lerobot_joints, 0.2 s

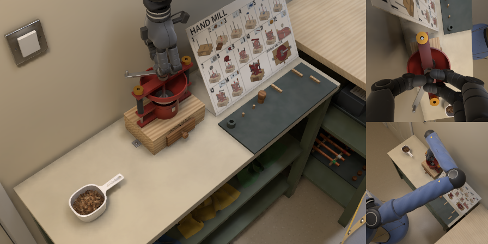R joints 113 34 -118 103 -72 14 6, 773 -194 244, 0 -1 -100, -88 48 -1, 0, tips 0 -12 158, 15 15 160, -15 2 158. Torso joints 706. Base. Camera 243 515 1095, 34 -53 -78, -84 -55 0
{"j1.pos": 113.2, "j2.pos": 34.0, "j3.pos": -118.3, "j4.pos": 103.5, "j5.pos": -71.5, "j6.pos": 14.5, "j7.pos": 6.0, "grip.pos": 0, "thumb_x.pos": 0.0, "thumb_y.pos": -12.4, "thumb_z.pos": 157.8, "index_x.pos": 15.2, "index_y.pos": 14.9, "index_z.pos": 160.0, "middle_x.pos": -15.2, "middle_y.pos": 2.2, "middle_z.pos": 158.4, "t1.pos": 705.7, "forward.pos": 0.0, "left.pos": 0.0, "turn_left.pos": 0.0}

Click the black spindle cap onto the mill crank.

{"j1.pos": 113.1, "j2.pos": 34.1, "j3.pos": -118.3, "j4.pos": 103.5, "j5.pos": -71.5, "j6.pos": 14.4, "j7.pos": 5.9, "grip.pos": 0, "thumb_x.pos": 0.0, "thumb_y.pos": -3.3, "thumb_z.pos": 152.7, "index_x.pos": 15.2, "index_y.pos": -1.9, "index_z.pos": 149.3, "middle_x.pos": -15.2, "middle_y.pos": 3.0, "middle_z.pos": 159.3, "t1.pos": 705.7, "forward.pos": 0.0, "left.pos": 0.0, "turn_left.pos": 0.0}
